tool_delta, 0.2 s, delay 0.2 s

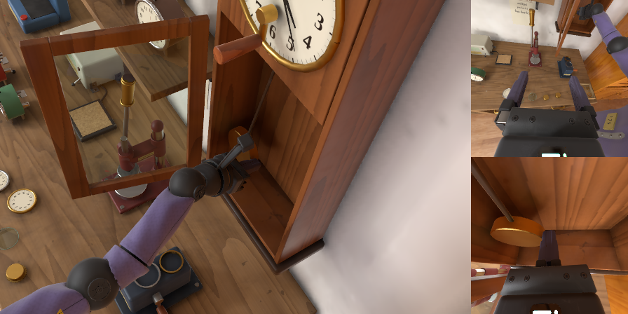R 111 857 571, 71 43 56, 62 0 -78, 0. L -540 741 491, 86 35 37, 42 -8 -90, 68. Camera 1229, 7 82 56, 100 -9 0

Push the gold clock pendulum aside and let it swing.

R491495478501495500524 L501500503500500500500
